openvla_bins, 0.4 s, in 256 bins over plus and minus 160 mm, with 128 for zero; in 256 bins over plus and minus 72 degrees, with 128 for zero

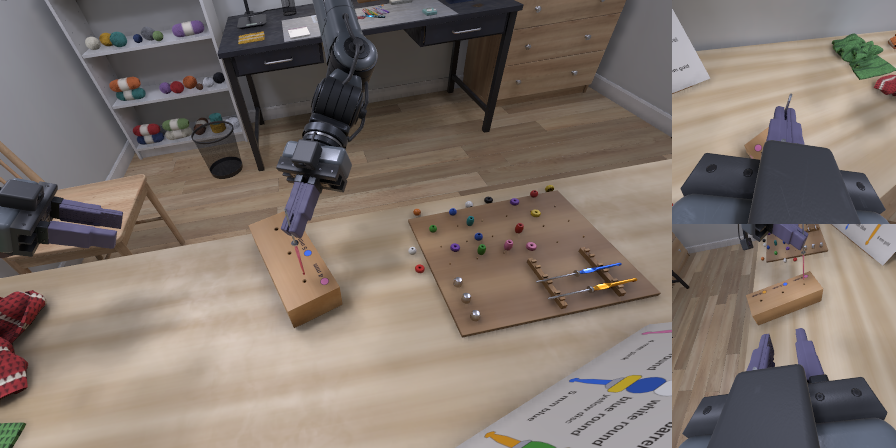R -325 7 497, 88 18 44, 22 67 -71, 30. L -60 4 491, -30 92 -26, -92 -20 34, 2. Base. Camera 512, -10 -70 -70

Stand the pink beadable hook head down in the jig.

128 128 128 128 128 128 83 128 130 129 127 128 128 0 128 128 128
